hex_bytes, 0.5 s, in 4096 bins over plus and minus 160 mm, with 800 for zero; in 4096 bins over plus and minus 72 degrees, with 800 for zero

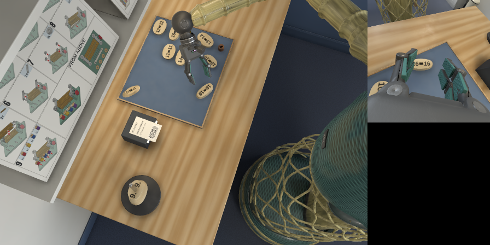R 66 1256 635, 31 71 -63, -90 -1 -45, 63. Base. Camera 1369, 0 95 32, 100 0 0

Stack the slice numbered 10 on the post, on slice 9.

50D3DA6D18CB805730710800800800
